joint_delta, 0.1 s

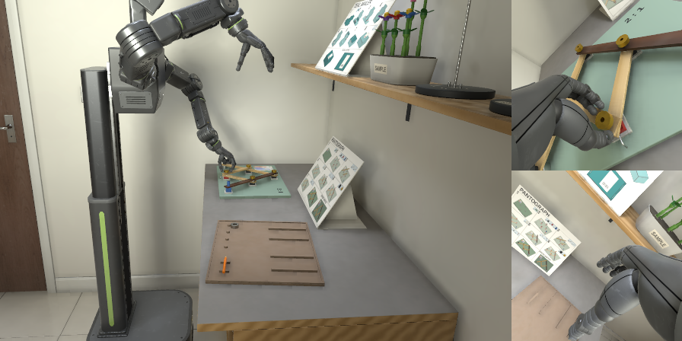R joints -24 106 55 115 -86 81 -142, 449 -330 581, 0 0 -100, 100 0 0, 81, tips 13 -10 103, 18 89 104, 3 90 105, -11 90 102, -24 88 86. L joints 59 58 -119 110 -3 -52 111, 393 260 64, 0 -1 -100, -100 -9 1, 31, tips 12 -17 104, 20 -61 106, 5 -61 105, -9 -33 56, -18 -33 51. Torso joints 914. Base. Camera 304 -1621 657, 12 95 -30, 99 -11 3

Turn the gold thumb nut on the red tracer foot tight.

L454451561500582322618501t500500500m500499500r500500500l500500500 B500500500
